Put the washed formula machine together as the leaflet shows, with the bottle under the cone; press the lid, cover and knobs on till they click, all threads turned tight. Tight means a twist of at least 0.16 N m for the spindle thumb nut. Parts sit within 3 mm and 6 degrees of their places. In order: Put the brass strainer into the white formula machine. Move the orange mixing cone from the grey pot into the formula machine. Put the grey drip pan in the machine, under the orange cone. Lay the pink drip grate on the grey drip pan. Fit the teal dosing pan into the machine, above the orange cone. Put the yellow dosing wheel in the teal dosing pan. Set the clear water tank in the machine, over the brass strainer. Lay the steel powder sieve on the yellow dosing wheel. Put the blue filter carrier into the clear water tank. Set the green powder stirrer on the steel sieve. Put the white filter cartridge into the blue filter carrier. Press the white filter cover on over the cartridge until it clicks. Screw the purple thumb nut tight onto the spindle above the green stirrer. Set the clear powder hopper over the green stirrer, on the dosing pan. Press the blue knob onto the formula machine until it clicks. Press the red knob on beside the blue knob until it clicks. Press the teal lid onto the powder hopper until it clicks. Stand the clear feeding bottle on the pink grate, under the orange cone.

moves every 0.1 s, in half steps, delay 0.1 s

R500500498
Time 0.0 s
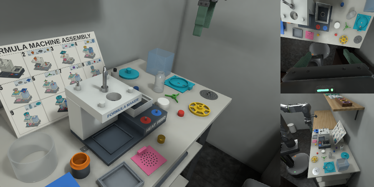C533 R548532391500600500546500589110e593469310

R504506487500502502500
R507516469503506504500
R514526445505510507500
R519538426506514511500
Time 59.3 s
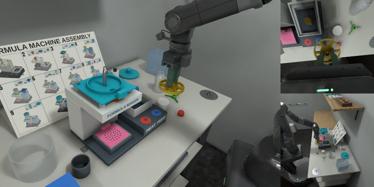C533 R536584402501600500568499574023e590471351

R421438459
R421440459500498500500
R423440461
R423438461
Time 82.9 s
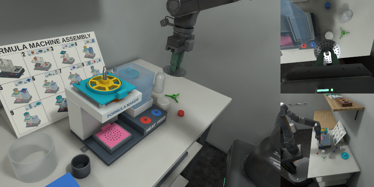C533 R539575415500600501567499574022e592471354

R423454445
R423458443
R421462443500500502500
R421464443
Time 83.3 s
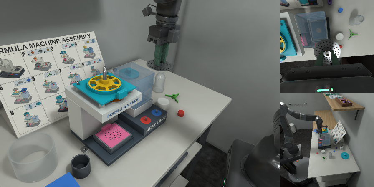C533 R522566403500600501567499575022e589471350

R421464443
R420464441
R418464441
R419468443500498500500
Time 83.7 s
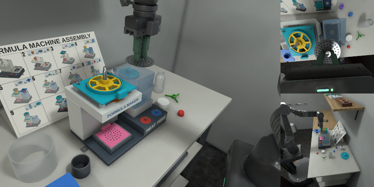C533 R504558391500600501567499575022e583472348

R421470443
R423480443
R428492448
R450512463
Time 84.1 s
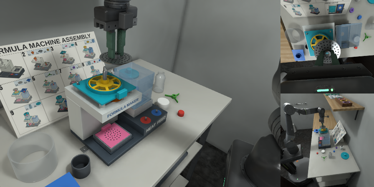C533 R486553379501600501566499575022e572476346

R477526481
R495520495
hold
R502500500
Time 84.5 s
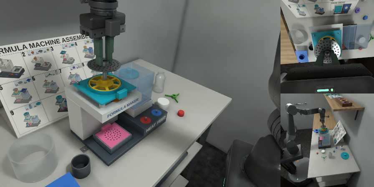C533 R480557375500600501566499575022e566478345

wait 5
R507498503
hold
R504498501
hold
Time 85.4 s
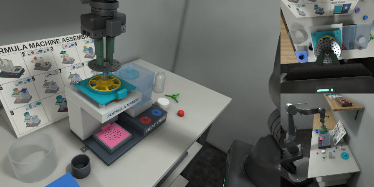C533 R481557375500600501566499575022e566478345

hold
R504508499
R504518499
R502522500
R502520500
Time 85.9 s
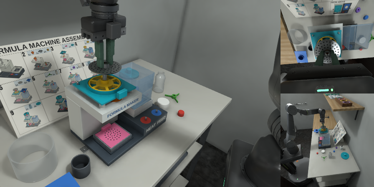C533 R481559375500600501566499575022e566478345

R502520500
R504520499
R504522499
R504520501
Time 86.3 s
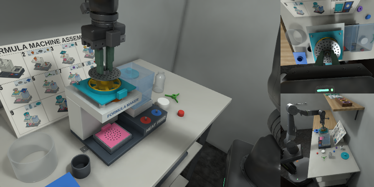C533 R481564375500600501566499575022e565479345

R504518501
R504514499
hold
hold
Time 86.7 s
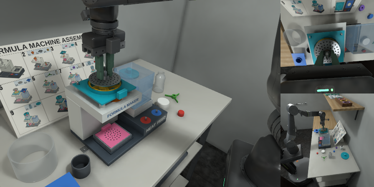C533 R481568375500600501566499575022e564479345

hold
R504500499498500500513
hold
R504498501500500500500
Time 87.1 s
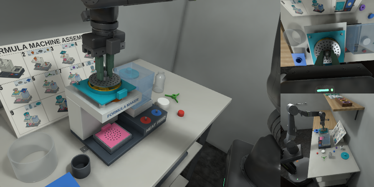C533 R481569375500600500566500575022e564479346

hold
R502498500
hold
hold
hold
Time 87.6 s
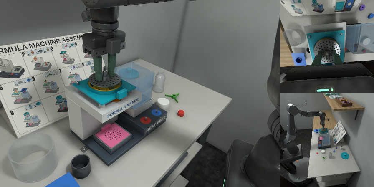C533 R481569375500600501566500575035e564479346

R502476500
R502452498500500500527
R499434480
R496434458
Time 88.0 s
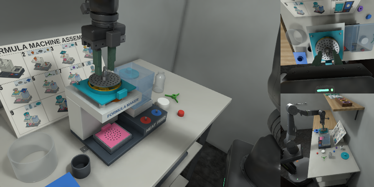C533 R481562375500600501566500575035e565479345

R490462431500502500500
R485502411500504500500
R482532406
R485548411500502500500
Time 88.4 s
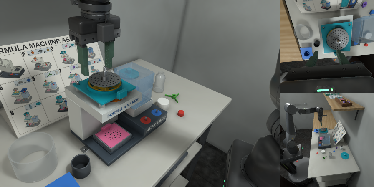C533 R478557359500600501567499574062e566478340

R485556415498502500500
R486560417498504500500
R486560417
R488562419
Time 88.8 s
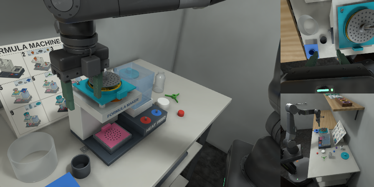C533 R473570340500600501569499572062e561480334

R488562421498502502500
R486564421498504502500
R486564421
R486564423500502500500
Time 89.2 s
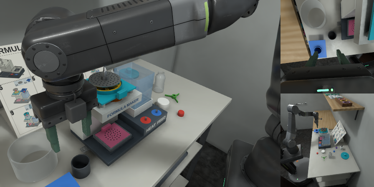C533 R470584322500600500570500571062e555485326

R490564431500502500500
R491564441498502500500
R494556462
R500544484
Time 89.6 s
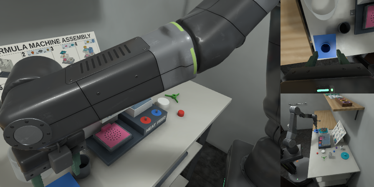C533 R467599308500600500571500570062e547492317

R502524498
R502506500
hold
hold
R502498502
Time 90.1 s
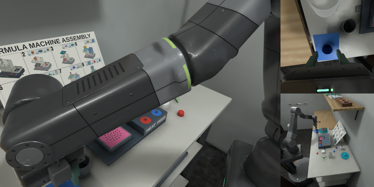C533 R467604307500600500571500570062e544494316

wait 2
R502518502
R502536502
R502540502
R504530501500500500474
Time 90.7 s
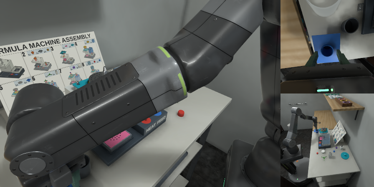C533 R467609307500600500571500570062e542496315

R504518501
R502506502
hold
hold
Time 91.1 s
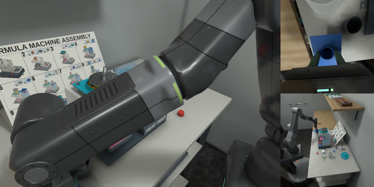C533 R467612307500600500571500570048e541498315

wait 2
R504476501
R509450507
R521426521
R533414533
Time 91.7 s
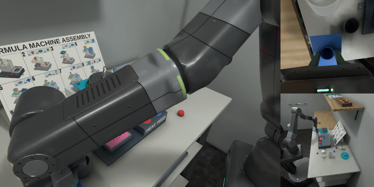C533 R467608307500600500571500570048e543495316

R543408542
R545408544502498500500
R545412546
R546414550500498500500
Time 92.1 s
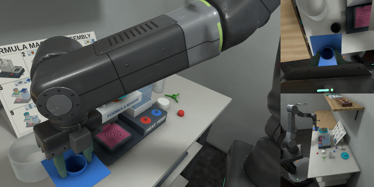C533 R476588316500600500571500571048e556484322

R549418555
R548422562500498500500
R549430568
R549436571502498498500
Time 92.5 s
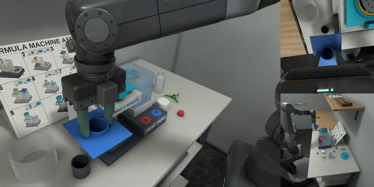C533 R486571327499600500570500572048e571476330

R550438575
R548442578500498500500
R547448584500498500500
R544456589
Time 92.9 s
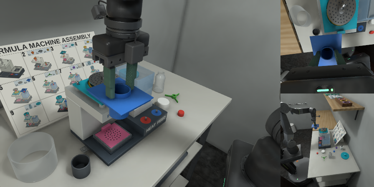C533 R496557344500600500569500573048e584472336

R533472596
R523486602502498500500
R514498607
R508504608500498500500
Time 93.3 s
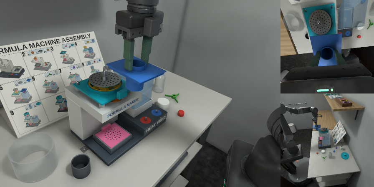C533 R504551364500600500568500573048e590470340

R500510607
R494512606502498500500
R494512606
R493514602502498500500
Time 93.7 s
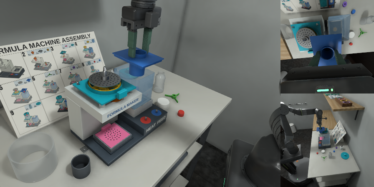C533 R504553388500600500567500574048e584472347

R495526586
R497540563
R499552536
R500558514
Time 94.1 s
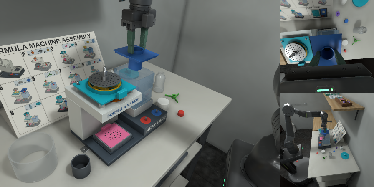C533 R503559407500600500566500575048e576476355

R502554502
R502544498
R502526498
hold
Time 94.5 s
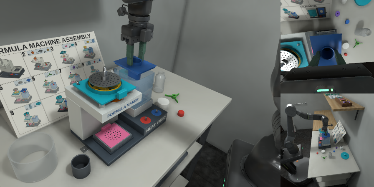C533 R503570409500600500566499575048e572477357

hold
R502498500
hold
hold
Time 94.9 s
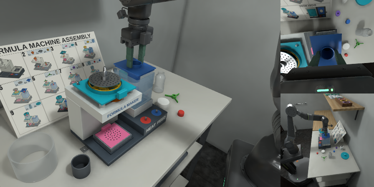C533 R503572409500600501566499575048e571478357

R502498498
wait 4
R502498498
hold
hold
hold
R501502496494498499500
R503506491488498500500
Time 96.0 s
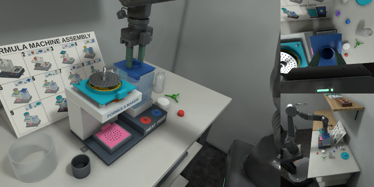C533 R503572409500600501566499575048e571478357

R503508493490500501500
R502506498494500501500
R502502502
R501500504
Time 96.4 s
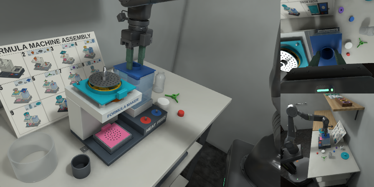C533 R503573408500600494566505575048e570478359

R501498506
R501500506
R503502504502500500500
R502502500506500499500
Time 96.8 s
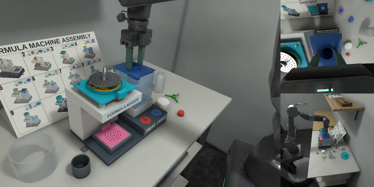C533 R502574409500600493566505575048e569479360

R502502498508500501500
R501504496510500500500
R503506495
R501506496
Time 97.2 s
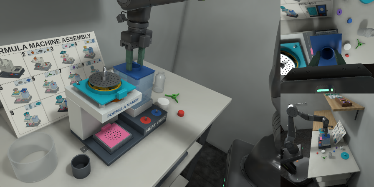C533 R503575409501600499566501575048e570478358

hold
R502500498
hold
hold
R502500498500500500513
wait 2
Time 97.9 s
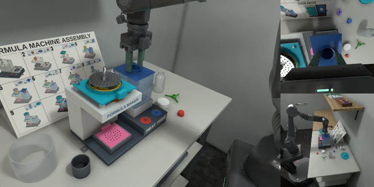C533 R502576408501600500566500575048e570478358

hold
R502498500
hold
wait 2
R504478499
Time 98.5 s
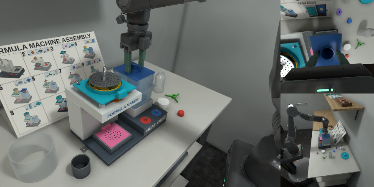C533 R502576408501600500566500575061e570479358

R511456504500502500477
R533444519500508500500
R556446536500514500500
R572466548500518502500
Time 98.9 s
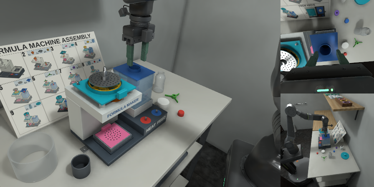C533 R505568410501600500568500574061e574477357

R576494551500520500500
R572530548500520500500
R565556545500520500500
R563570541502520500500
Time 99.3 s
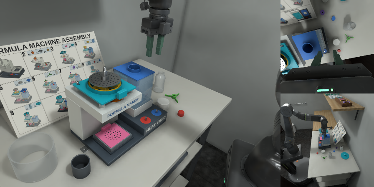C533 R521567421500600499577501563038e581475359

R559572540502520500500
R558572538500520500500
R558572538500520500500
R558570538502520500500
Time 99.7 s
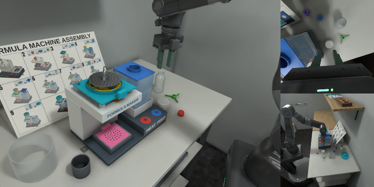C533 R534583430500600499586501551038e581476366

R558572538502520500500
R558572538502520500500
R558572536500520500500
R549572529500516500500
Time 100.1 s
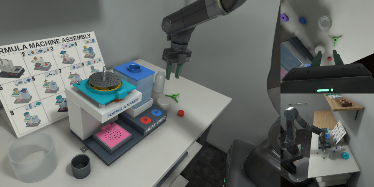C533 R547599439500600500593500537038e579480376

R536572523502512500500
R520560511
R509544503
R502522500
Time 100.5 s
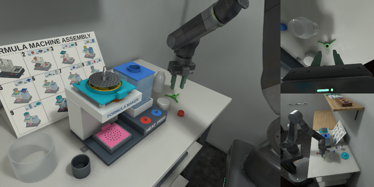C533 R555614444500600500596500528038e576486386

R500508498500502500500
hold
hold
hold
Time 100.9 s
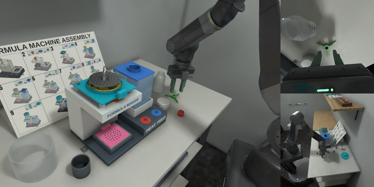C533 R555618444500600500596500527038e575488388

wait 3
R499498496
hold
R502498498
hold
R502502498
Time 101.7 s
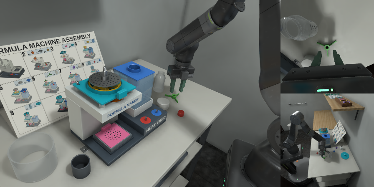C533 R555617444500600500596500527038e575487388

R499518496
R497536496
R498540498
R500534498500498500474
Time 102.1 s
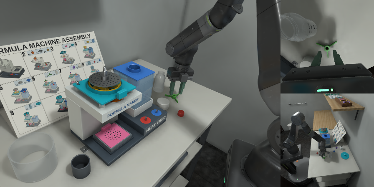C533 R555622444500600500596500527038e573489390

R502520498
R502506498502500500500
R502500498
hold
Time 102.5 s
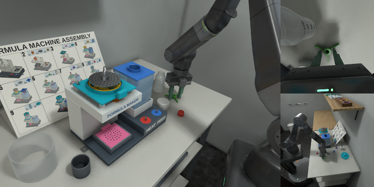C533 R554627444500600500596500528034e571492393

hold
hold
hold
R499476496
R495452491
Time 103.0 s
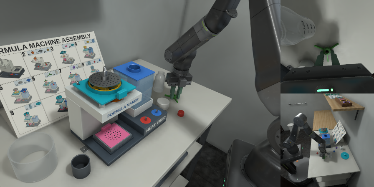C533 R554626443500600500596500528022e571492393

R481430479500500500500
R466420465
R455414456
R452416453500498500500
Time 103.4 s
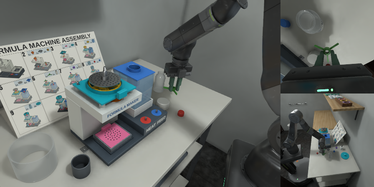C533 R549611438500600500596500528022e575485383

R454416452
R454418452
R454418452
R454418452498498500500
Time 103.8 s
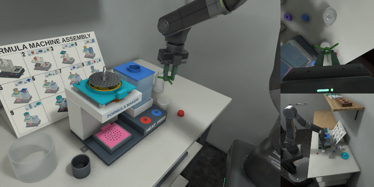C533 R538593428500600501596499529022e579478369

R452420451
R450422449500498500500
R445430446
R442438440
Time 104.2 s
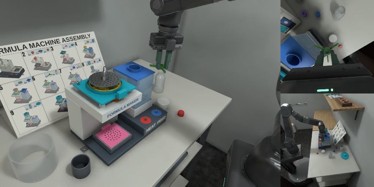C533 R527576418501600501595499530022e583474359

R438448437
R433456433498498502500
R431462431
R431466429500498500500
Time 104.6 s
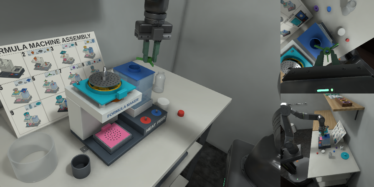C533 R513565404500600500595500531022e583473353

R428470428500498500500
R428470428
R431470429
R431470431
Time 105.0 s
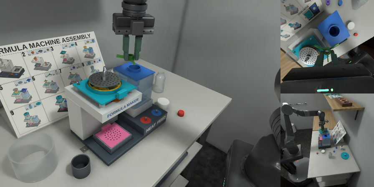C533 R497558388500600501595499532022e577474349

R433474433498498500500
R440482438
R459506458
R481524479
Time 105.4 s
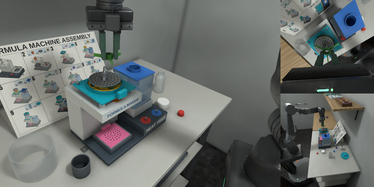C533 R483554375501600500595499532022e569477345

R495520495500500502500
R502508500
hold
hold
